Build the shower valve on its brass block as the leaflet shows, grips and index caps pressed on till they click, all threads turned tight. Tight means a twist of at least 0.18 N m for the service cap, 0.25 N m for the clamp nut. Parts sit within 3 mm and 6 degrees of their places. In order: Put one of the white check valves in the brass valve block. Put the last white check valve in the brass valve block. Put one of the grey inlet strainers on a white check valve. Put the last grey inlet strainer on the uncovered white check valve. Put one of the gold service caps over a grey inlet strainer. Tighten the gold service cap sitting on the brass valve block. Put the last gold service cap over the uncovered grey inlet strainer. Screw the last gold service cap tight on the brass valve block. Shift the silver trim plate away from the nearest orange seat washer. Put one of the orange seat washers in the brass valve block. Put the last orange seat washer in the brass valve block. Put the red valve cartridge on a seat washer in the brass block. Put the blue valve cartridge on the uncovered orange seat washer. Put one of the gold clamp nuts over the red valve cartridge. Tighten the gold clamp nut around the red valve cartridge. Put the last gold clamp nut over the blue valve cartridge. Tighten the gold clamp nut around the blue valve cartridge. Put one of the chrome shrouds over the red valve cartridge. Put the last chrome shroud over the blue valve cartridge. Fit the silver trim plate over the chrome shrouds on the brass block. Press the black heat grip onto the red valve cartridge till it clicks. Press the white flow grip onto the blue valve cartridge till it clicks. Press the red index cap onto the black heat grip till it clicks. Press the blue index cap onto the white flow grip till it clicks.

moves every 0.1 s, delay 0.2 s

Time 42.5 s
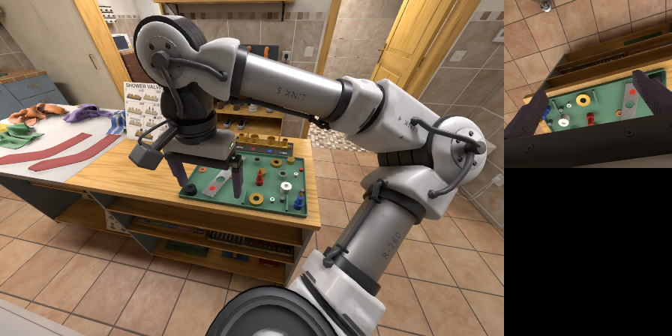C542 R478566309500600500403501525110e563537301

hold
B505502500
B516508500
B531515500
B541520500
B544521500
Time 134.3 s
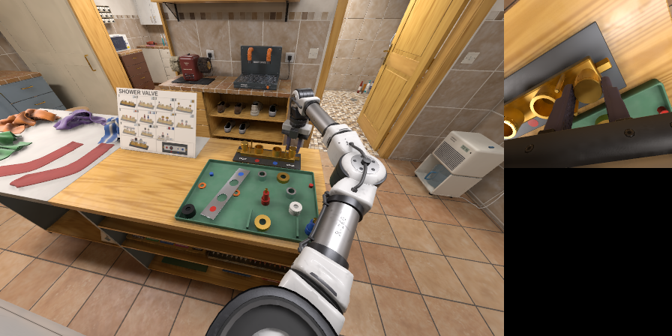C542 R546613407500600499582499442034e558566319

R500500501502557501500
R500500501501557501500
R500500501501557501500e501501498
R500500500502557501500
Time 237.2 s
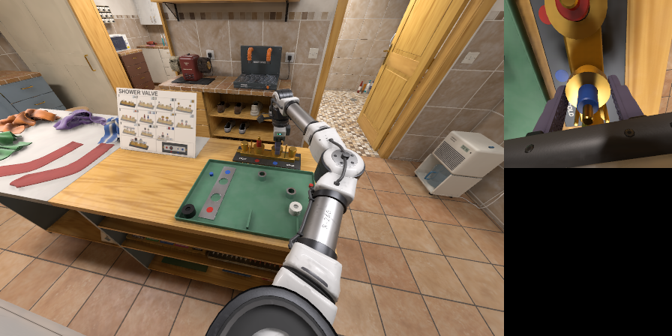C542 R529616411500600499521501598052e550567325

R500500501501557500500
R500500501501557500500
R500500501501557500500
R500500501501557500500
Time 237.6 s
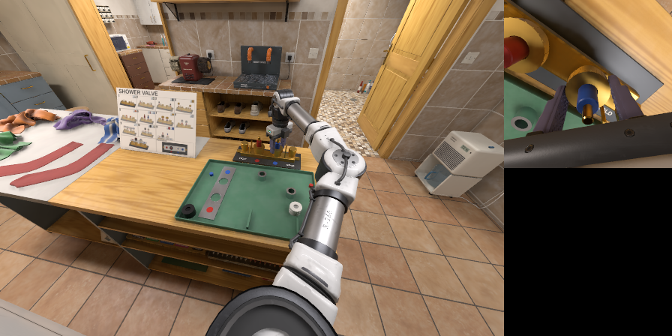C542 R529616411500600499586501551052e550567324

R500500500501557500500
R500500500501557500500
R500500500501557501500
R500500500501557501500
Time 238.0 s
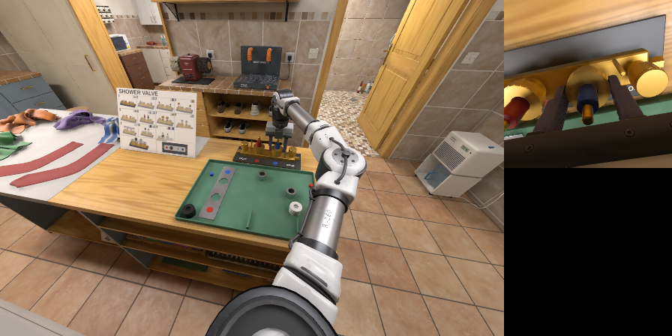C542 R529616411500600499595500470052e550566324

R500500500502557501500e503501499
R500500500502557501500
R500500500502557501500
R500500500502557501500
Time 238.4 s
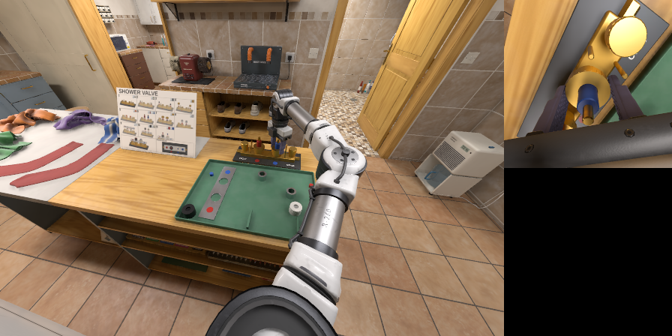C542 R529616411501600499542499409052e550565324

R500500500502557501500
R500500500501557501500
R500500500501557500500
R500500500501545500500
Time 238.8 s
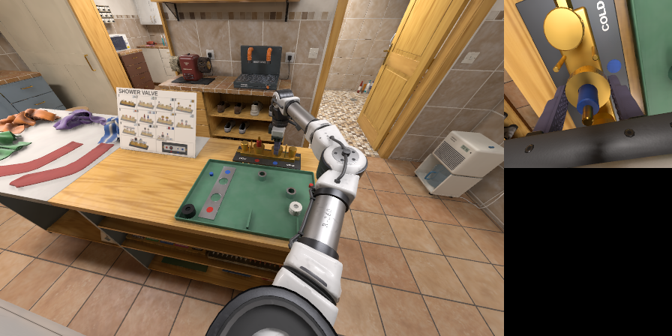C542 R529616411500600499461499408052e550564324

R500500500501522500500
hold
hold
R500500500500500499510
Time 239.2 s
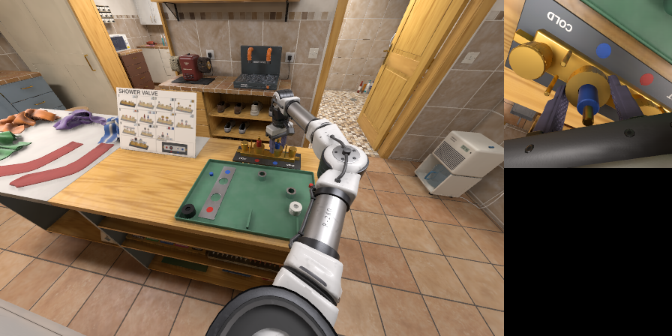C542 R529616411499600500415499447052e550564324

R500500500500500499506
hold
hold
hold
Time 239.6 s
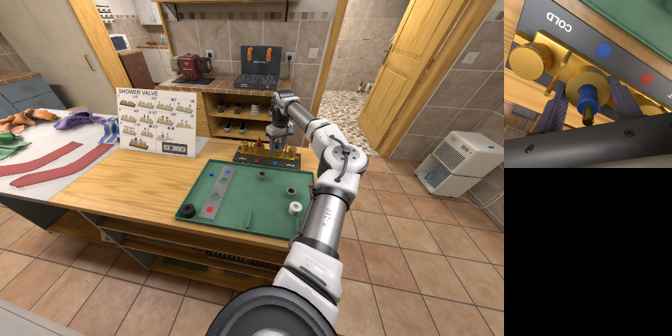C542 R529616411500600500415500447052e550564324

hold
R501500500500497500500
R500500500500479500500
R500500500500459500500
